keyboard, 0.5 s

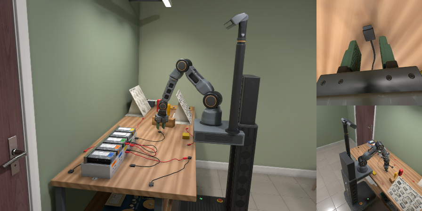R 36 550 1833, -7 99 15, 92 1 38, 37. Base. Camera 598, 1 20 98, 100 -3 0

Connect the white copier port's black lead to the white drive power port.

> d1 f30 s2 q4 x6
